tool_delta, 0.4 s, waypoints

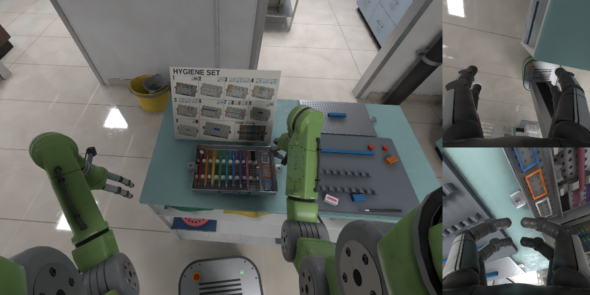R 247 696 408, 7 99 15, -88 -1 47, 13, tips 18 -14 131, 18 15 131, -18 14 130, -18 -14 131. L -367 648 245, 0 100 0, 100 0 10, 126, tips 18 74 147, 18 -74 147, -18 -74 147, -18 74 147. Base. Head -6 57. Camera 1635, 0 84 54, 100 0 0

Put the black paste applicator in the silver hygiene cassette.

R471357505507507548501i500500500m500500500r500500500 L500500500 B500500500
